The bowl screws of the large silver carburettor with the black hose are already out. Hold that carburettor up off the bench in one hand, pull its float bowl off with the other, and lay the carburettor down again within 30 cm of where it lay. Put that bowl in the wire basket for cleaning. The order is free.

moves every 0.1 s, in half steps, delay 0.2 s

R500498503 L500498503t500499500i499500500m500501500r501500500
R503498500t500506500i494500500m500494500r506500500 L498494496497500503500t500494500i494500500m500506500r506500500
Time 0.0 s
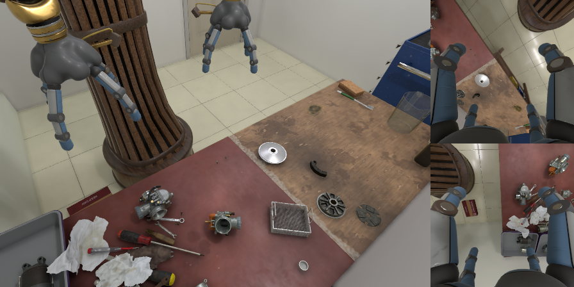C548 R427598365510600498478500403195t500390679i609500679m500609679r391500679e333543423 L514605444500599486429510570195t500610679i610500679m500390679r390500679e463560542

R507498496500500497500t500512500i489500500m500489500r511500500 L494488486493500507500t500488500i488500500m500512500r512500500
R514496488498498496500i489500500m500489500r511500500 L492480470488502513500t500489500i488500500m500512500r512500500
R519496483500498494500t500509500i489500500m500489500r511500500 L488472455484502520500t500491500i489500500m500511500r511500500
R524496478500498494500t500506500i489500500m500489500r511500500 L484464444479502525500t500494500i489500500m500511500r511500500
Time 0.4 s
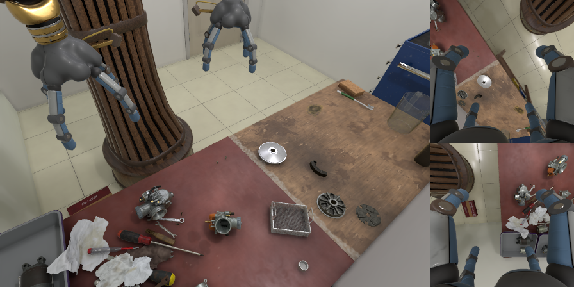C548 R428598363511599498478500403182t500399679i601500679m500601679r399500679e334543422 L513603441496598483429510570182t500601679i601500679m500399679r399500679e463560541

R526496472498498493500t500505500i489500500m500489500r511500500 L483460440477502527500t500495500i489500500m500511500r511500500
R526496472500498492500t500505500i489500500m500489500r511500500 L483460437475502529500t500495500i489500500m500511500r511500500
R526496472500498492500t500507500i489500500m500489500r511500500 L482460438475502529500t500493500i489500500m500511500r511500500
R525496474498498490500t500508500i489500500m500489500r511500500e511488474 L480458437475502529500t500492500i489500500m500511500r512500500
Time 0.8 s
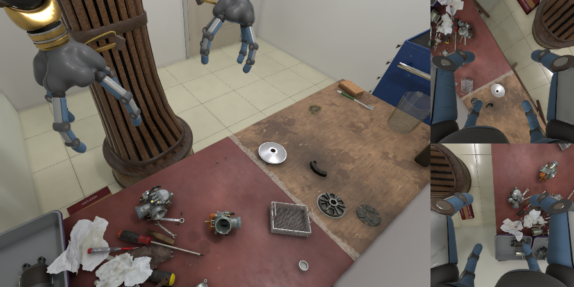C548 R433597358515599498480502402161t500407679i588500679m500588679r412500679e337542418 L509595428478592468429507570161t500592679i588500679m500412679r412500679e468558535

R525496474498498490500t500508500i489500500m500489500r511500500 L480458437475502529500t500491500i488500500m500512500r512500500
R526494472498496490500t500508500i489500500m500489500r511500500 L480460437475502529500t500491500i488500500m500512500r512500500
R526494472500496492500t500509500i496500500m500496500r504500500 L480460437475502529500t500491500i488500500m500512500r512500500
R528496474498498493500t500509500i495500500m500495500r505500500 L480460437475502529500t500491500i488500500m500512500r512500500
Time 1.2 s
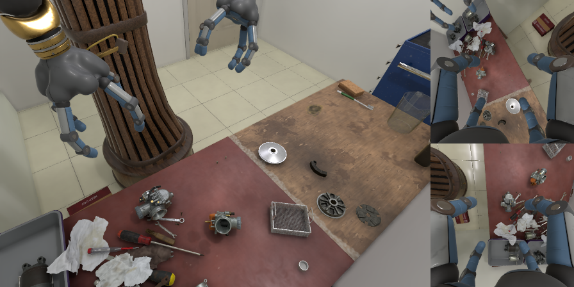C548 R439597352521598499481503402142t500415679i577500679m500577679r423500679e340540413 L505587414461581455428504570141t500584679i576500679m500424679r424500679e472556528

R528496474498498493500t500509500i497500500m500497500r503500500 L481462435474502528500t500491500i488500500m500512500r512500500
R526496475498498490500t500497500i499500500m500499500r501500500 L482462438475502526500t500491500i488500500m500512500r512500500
R522496477500498492500t500506499i486500498m500486498r514500498 L480464442478500526500t500489500i488500500m500512500r511500500
R519496483498498493500t500503500i499500500m500499500r501500500 L483470454479500522500t500488500i495500500m500505500r505500500
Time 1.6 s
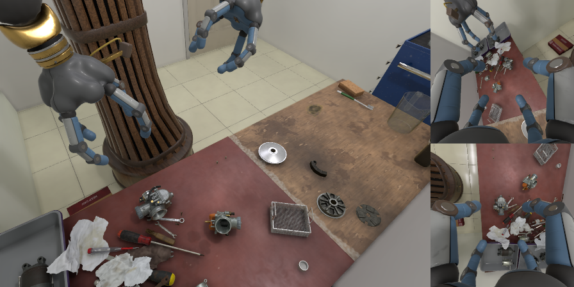C548 R446596344527596500484504401123t500427679i570500679m500570679r430500679e344538409 L499577397444559442429501571113t500572679i561500679m500439679r440500679e476553521

R512496487e508488483 L488480469485500516500t500488500i495500500m500505500r504500500
R508496494t500503500i500500501m500500501r500500501 L494486483492500509500t500488500m500502500r502500500
R503496500499500499500t500502500i502500500m500502500r498500500 Lt500494498i487500497m500513497r513500497
Lt500498500i499500500m500501500r501500500
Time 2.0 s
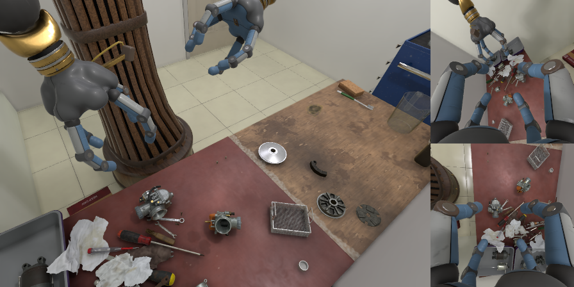C548 R449596340531595500485504401116t500430679i566500679m500566679r434500679e346536406 L496572388436544437430500571092t500559679i553500679m500447679r447500679e478550516

L499498504t500496499i496500499m500504499r504500499
Lt500498501i506500501m500495501r495500501
Ri501500500m500501500r499500500
hold
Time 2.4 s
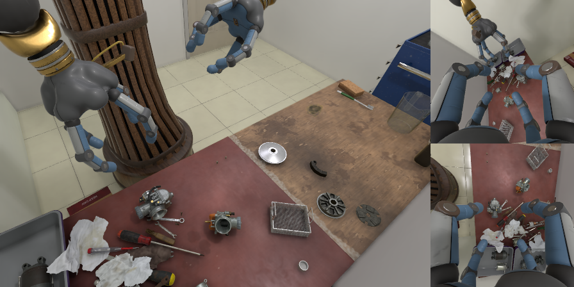C548 R450596340531595499485504401116t500432679i568500679m500567679r433500679e346536405 L496571387436543436430500571079t500551678i547500678m500453678r453500678e479550516

R500496506 L500498506
R499496507
Lm500499500
hold
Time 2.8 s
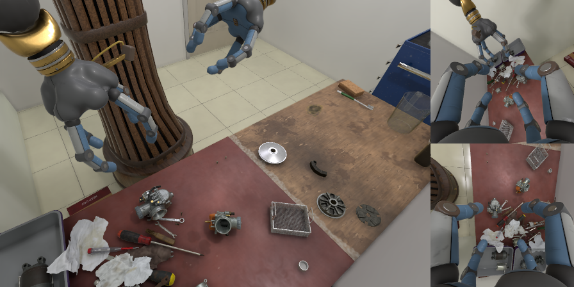C548 R450596340531595499485504401116t500432679i568500679m500568679r432500679e346536405 L496571387436543436430500571081t500551679i551500679m500450679r450500679e478550516

hold
hold
R500504503e504504493 L500504503e503504494
R500514503e504514493 L499514504e503514494
R500524503e504526496 L499526504e503526494
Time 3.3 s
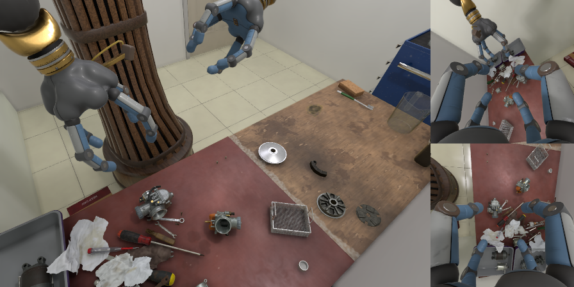C548 R450596340531595499485504401116t500432679i568500679m500568679r432500679e346536406 L496571387436543436430500571082t500551679i551500679m500449679r450500679e478550516

R500534503e504534496 L500534503499500501500e503534494
R502544504e506540497 L500544503e503538494
R500552503e506542500 L500552503e503538494
R499546504e504540498 L500546503e503538494
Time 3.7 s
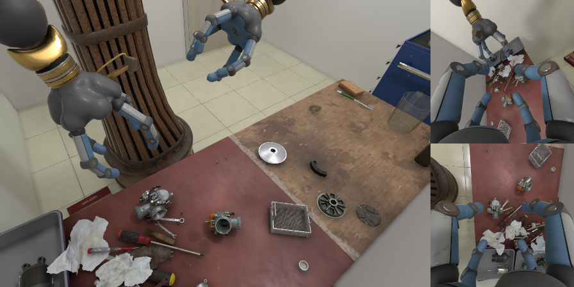C548 R450602340531595499485504401116t500432679i568500679m500568679r432500679e346542405 L496577387436542436429500571082t500551679i551500679m500449679r450500679e478556516

R499538504e504538496 L499540504e504538496
R500534503e504538496 L499536504e504538496
R500538503e506538494 L499538504e503538494
R500536503e503538494 L500536503e504538493
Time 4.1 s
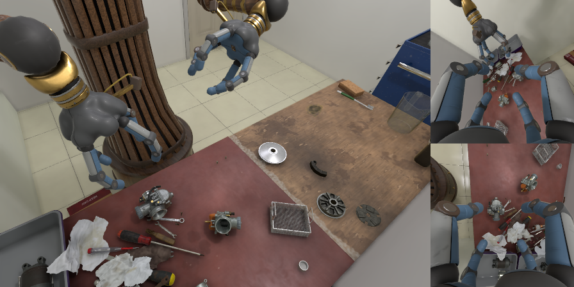C548 R450612340531595499485504401116t500432679i568500679m500568679r432500679e346551406 L496587387435542436430500571082t500551679i551500679m500449679r450500679e478565516

R500538503e503538494 L500538503e504538493
R500540503e504538496 L500540503e503538494
R500538503e504538496 L500538503e503538494
R500536503e504538496 L502538504e504538496
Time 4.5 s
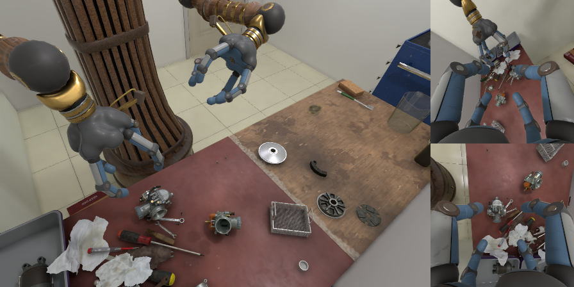C548 R450622340531595499485504401116t500432679i568500679m500568679r432500679e346560406 L496597387435542436430500571082t500551679i551500679m500449679r450500679e478574516

R500536503e504538496 L500538503e504538496
R500538503e504538496 L499538504e503538494
R499540504e504538496 L499540504e503538494
R499536504e504538496 L500538503e504538496
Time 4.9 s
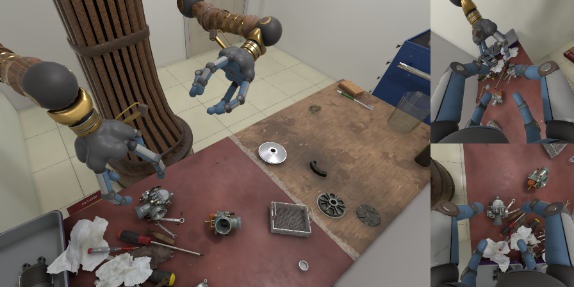C548 R450631340531595499485504401116t500432679i568500679m500568679r432500679e346569406 L496606387436542436430500571082t500551679i551500679m500449679r450500679e478583516

R500536503e504538496 L500538503e504538496
R500538503e504538496 L500538503e503538494
R500538503e504538496 L500538503e503538494
R500532503e503536494 L500532503e503538494
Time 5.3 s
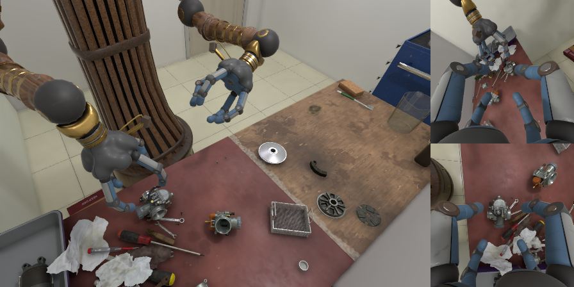C548 R450640340531595499485504401116t500432679i568500679m500568679r432500679e346578406 L496615387436542436430500571082t500551679i551500679m500449679r450500679e478592516

R500522503e503532491 L500522503e503534494
R500510503e503518494 L500510503e503518494
Re504502496
hold
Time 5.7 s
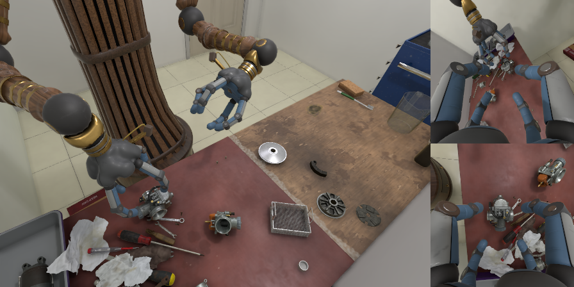C548 R450647340531595499485504401116t500432679i568500679m500568679r432500679e346587405 L496622387436542436429500571082t500551679i551500679m500449679r450500679e478601516

hold
hold
L500500503
R500504503
R501516501501500499500
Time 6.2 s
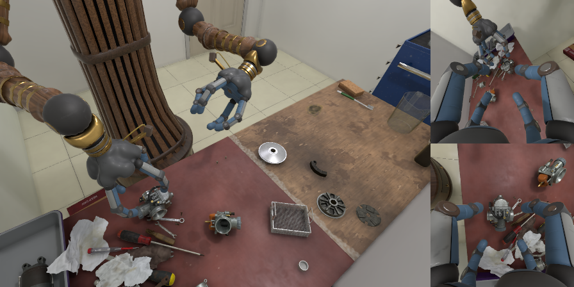C548 R450647340531595499485504401116t500432679i568500679m500568679r432500679e346587405 L496622387436542436430500571082t500551679i551500679m500449679r450500679e478601515

R504530501
R506542500
R506550500501500501500
R506550500e515502495
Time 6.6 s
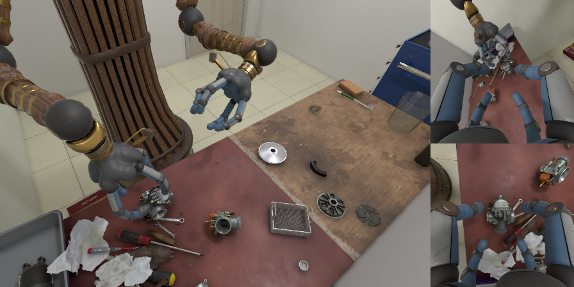C548 R450651340532595500485505401116t500432679i568500679m500568679r432500679e347588406 L496622387436542436430500571082t500551679i551500679m500449679r450500679e478601515

R503546503e511502500
R500540503e510504504
R500530503t500506500i494500500m500494500r506500500
R499522504t500511500i489500500m500489500r511500500
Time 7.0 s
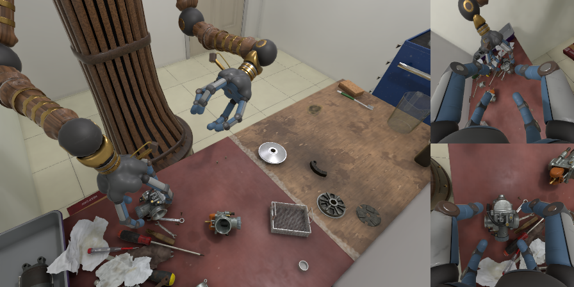C548 R451662340531595501485506401116t500432679i568500679m500568679r432500679e350589407 L496622387436542436429500571082t500551679i551500679m500449679r450500679e478602515

R499514501t500512500i488500500m500488500r512500500
R500508497t500512500i493500500m500488500r512500500
R498504496t500512500i503500500m500487500r512500500
R498502496t500513500m500487500r513500500
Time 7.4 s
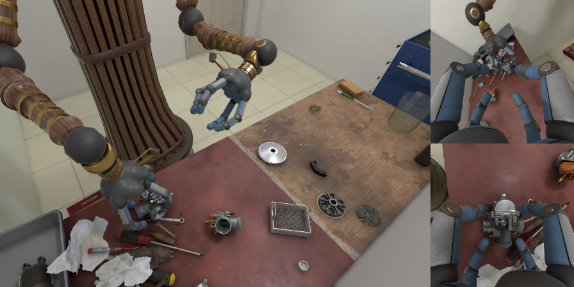C548 R451668340531595501485506401099t500441679i560500679m500559679r441500679e351590408 L496622387436542436430500571082t500551679i551500679m500449679r450500679e478601515

R497502497t500502500m500487500r513500500
Rt500496500m500487500r513500500
Rt500506498i492500499m500493498r506500498
Rt500518495i478500495m500484493r515500493
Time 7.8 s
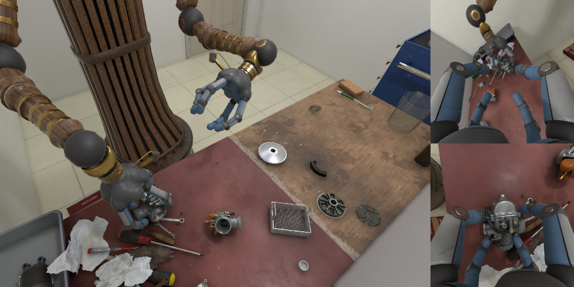C548 R451669338531595501485506401073t500454679i562500679m500546679r455500679e352590407 L496622387436542436430500571082t500551679i551500679m500449679r450500679e478601515

Rt500526491i467500490m500476487r523500487
Rt500527488i463500486m500467481r530500483
Ri467497488r521500489
Ri470495489r519501490
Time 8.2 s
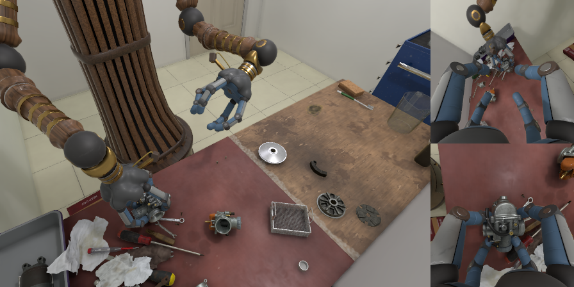C548 R451669338531595501485506401061t500458678i553502677m499538678r470500674e351590407 L496622387436542436430500571082t500551679i551500679m500449679r450500679e478601515

Ri471494489m502468483
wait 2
Ri470493489r518502491
R500494503
R500492503
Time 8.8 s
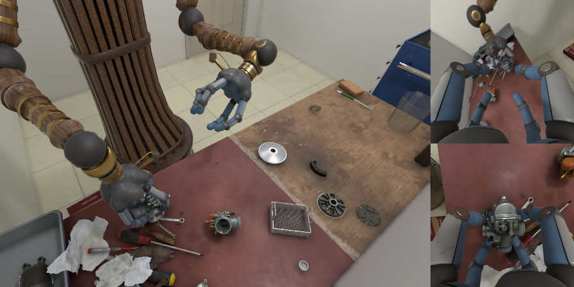C548 R451669338531595501485506401059t500459677i551504677m499537677r472500673e351590407 L496622387436542436430500571082t500551679i551500679m500449679r450500679e478601515

Ri470493489m502468483r518503491
hold
hold
Ri469492488m502468483r517503491
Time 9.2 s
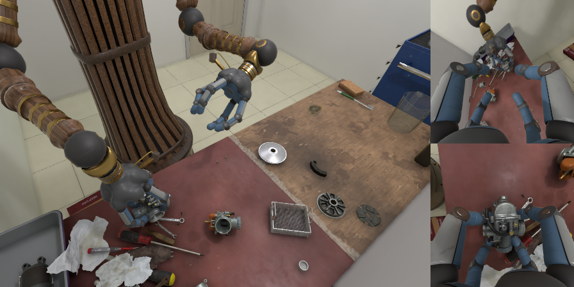C548 R451669338531595501485506401059t500459677i551503677m500537677r472500673e352590407 L496622387436542436430500571082t500551679i551500679m500449679r450500679e478601515

R500490503 L499498501
R500486503 L497498500
R500478503501500499500 L494498497
R499468504501498496500i469492488r517504492 L491498495
R502452507504498493500 L488498492
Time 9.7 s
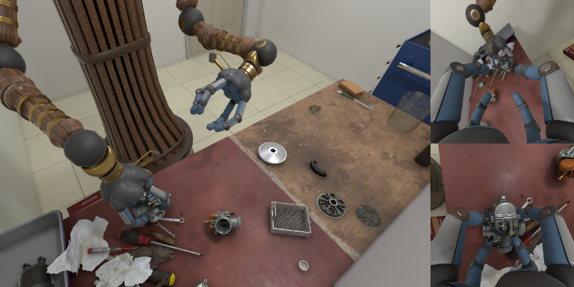C548 R451668338531595501485506401059t500459677i551503677m501537677r472500673e351590407 L496622387435542436430500571082t500551679i551500679m500449679r450500679e478601515

R504440510507496493500e491488486 L486498492
R507434515510494490500e491486483 L487498490
R513432521511494486500e491490489 L487498490
R519430529514494483500e496494493 L487498490
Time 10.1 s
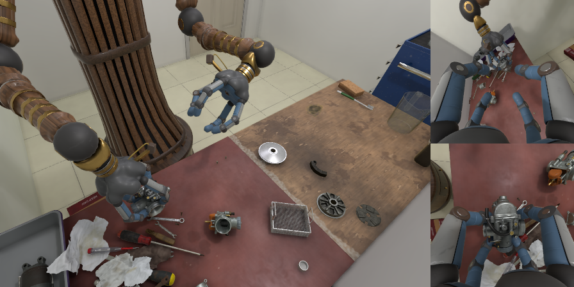C548 R452661339534594503487508401059t500459677i551502677m501537677r473501673e349589406 L494622385435542436430500571082t500551679i551500679m500449679r450500679e478601514

R524432536515492481500i469491488r516505492e501496496 L488498492
R529438542518490478500e504500498 L488498492
R531444546518490478500e507502501 L488498492
R529452545516490480500e509504503 L490498490
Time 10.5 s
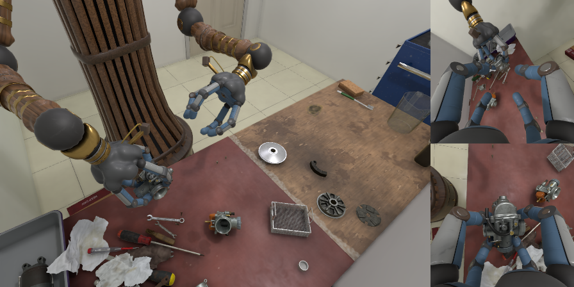C548 R456645345545588515494520402059t500459677i551502677m501537677r473501673e347588406 L490622382435542436430500571082t500551679i551500679m500449679r450500679e477601513

R525460540514492483500e509504503 L490498490500500497500
R519468532511494486500e509504503 L490498493
R515476522507496490500e508500500 L491498497
R509484514504498493500e506498497 L494498500
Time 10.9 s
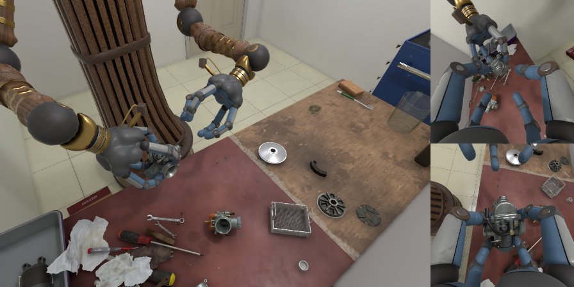C548 R463635355556578528504531405059t500459677i551502677m501537677r473501673e349590407 L488622379436542436430500571082t500551679i551500679m500449679r450500679e477600512

hold
hold
hold
Rt500525489i468490487r515506492
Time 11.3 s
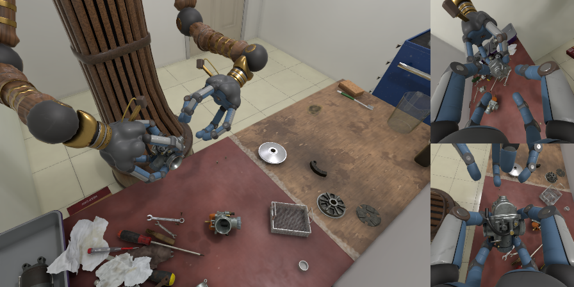C548 R465632358559574532508534406059t500459677i551502677m501537677r473501673e349590408 L487622378436543436430500571082t500551679i551500679m500449679r450500679e477600512

hold
R499498504
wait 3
L493502496496500499500
L486508489491502495500
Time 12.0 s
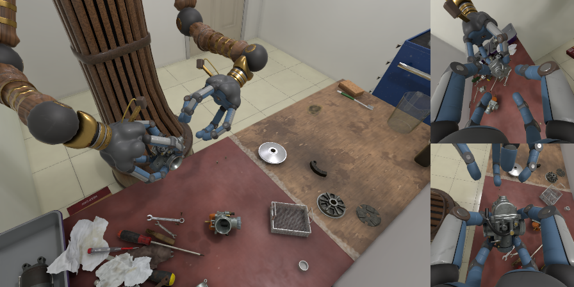C548 R465632358559574532508534406059t500459677i552502677m501538677r473501673e349590408 L487622378436543436430500571082t500551679i551500679m500449679r450500679e477600512

L477514481490504490500
L474516475488504489500
L472518474488504492500
L474518475491502495500
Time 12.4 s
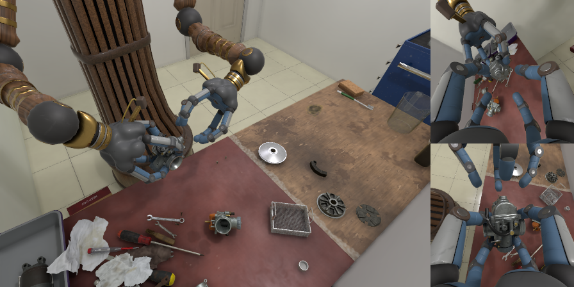C548 R465632358559574532508534406059t500459677i552502677m501538677r473501673e349590408 L484624375436542435431507572082t500551679i551500679m500449679r450500679e476600511

L477514478496500496500
L480508481t500497500i498500500m500502500r502500500
L484506488t500494500i496500500m500504500r504500500
L489504495
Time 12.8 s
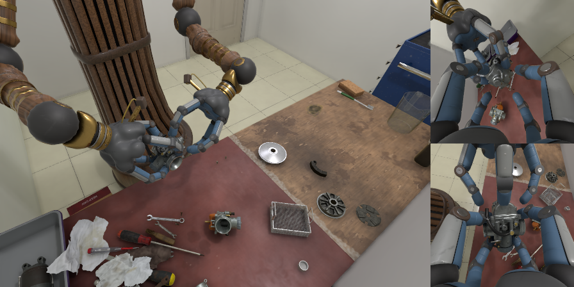C548 R465632358559574532508534406059t500459677i552502677m501538677r473501673e349590408 L479629369437541434433514573082t500551679i551500679m500449679r450500679e475599508

L493502499i496500500m500504500r504500500
Lt500497499i496500499m500504499r504500499
Ri468489487m500468483r515507493 Lt500494498i491500498m500508498r508500498
L502498504t500490496i486500495m500514495r514500495
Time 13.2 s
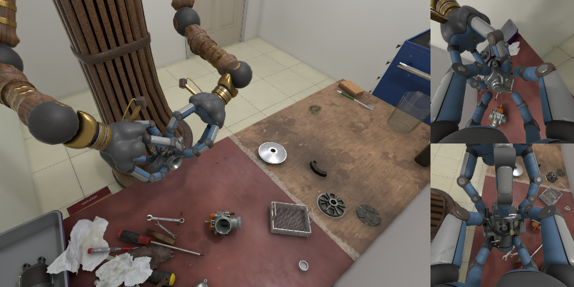C548 R465632358559574532508534406059t500459677i552502677m501538677r473501673e349590408 L476630366437541434433514573073t500545679i547500679m500453679r454500679e474599507

Lt500484493i475500490m500523491r523500491
Lt500479490i465500483m500530485r530500485
Lr523500488
R497492500501500499500 Lt500483493i465499483m501526487r521500490
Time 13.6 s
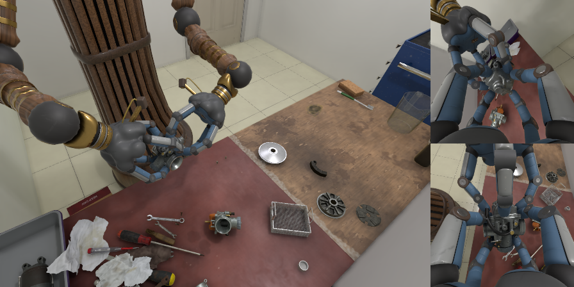C548 R465632358559574532508534406059t500459677i552502677m502538677r473502673e349590408 L476630366437541434433514573055t500537676i543500678m500463676r463500675e474599507

hold
Lm502525487
Lm502526487
Rt500524488i467490486m497468483r513506493 Lr521499488
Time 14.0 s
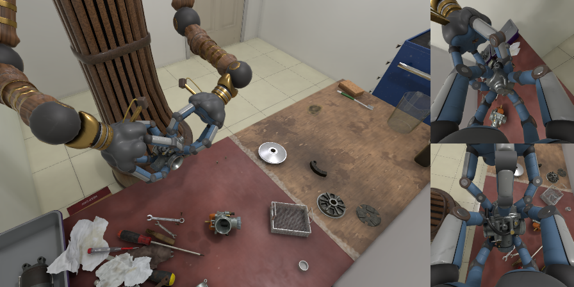C548 R466633358559574532508534406059t500459677i552502678m503538677r473502673e349590408 L476630366437541434433514573043t500530674i539501677m498468674r472500673e474598507

hold
L504500507
L507498510
L509496514
L512494517m503526486
L517492519
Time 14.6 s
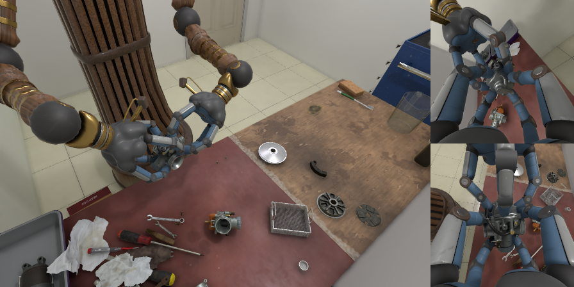C548 R466632358559574532508534406059t500459677i552502678m502538677r473502673e349590408 L476629367437541434433514573043t500530674i539501677m499468675r472500673e474598507

L516492521
L516490521
L518488522
L522484524i466497482
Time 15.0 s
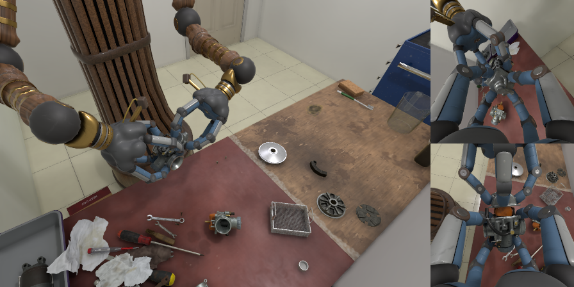C548 R466632358559574532508534406059t500459677i552502678m502538677r473502673e349590408 L479628369437541434433514573043t500530674i539501677m499468674r472500673e474599509

L523484525
L520484525
L516486521
L510490512
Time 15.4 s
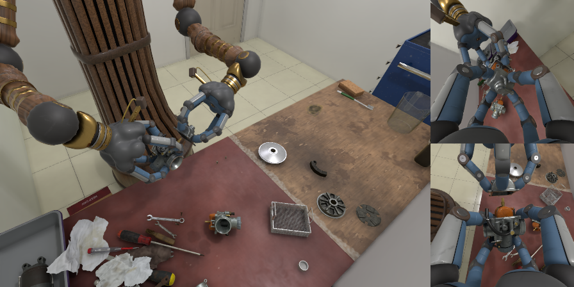C548 R465632358559574532508535407059t500460677i552502678m502538677r473502673e349590408 L484625374437541434433515573042t500530674i539501677m499468674r472500673e475600511

hold
hold
R497510497499502504500 L504498501
R496526493499506510500 L511500500500498497500
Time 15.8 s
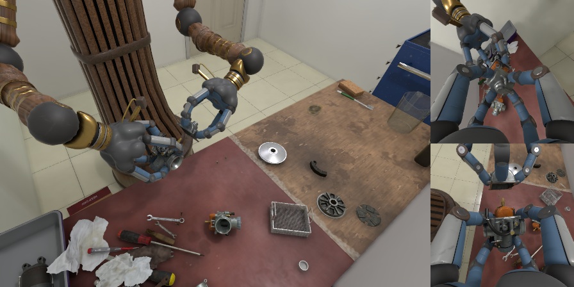C548 R465632358559574532508535407059t500460677i552502678m502538677r473502673e349590408 L485624376437541434433514573042t500530674i539501677m499468674r472500673e476601513

R497546489499510518500t501524489i467490486m496468483r512506494 L518500495503496494500i466496482m503526486
R495562485498514523500 L521502492504494493500
R494570483498514523500e519492485 L524502492504492493500
R495572485498512520500e521492484 L527504492505492491500
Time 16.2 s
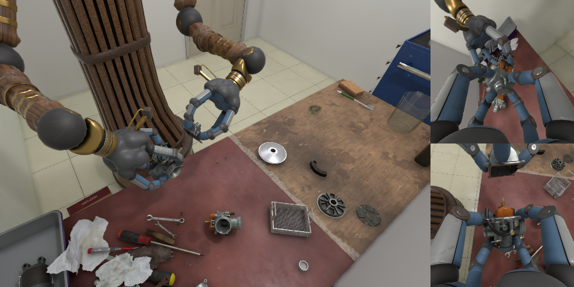C548 R465641355553580529499535406059t500460677i552502677m502538677r473502673e351590407 L488624375440544433432515572042t500530674i539501677m499468674r472500673e476600512

R496570490496510516500e521496490 L528502491504492490500
R497566497497506511500e523500497 L528502491504492490500
R497554500497504509500e521502498 L527502492504492490500
R500544500497504506500e517500497 L528502491505492491500
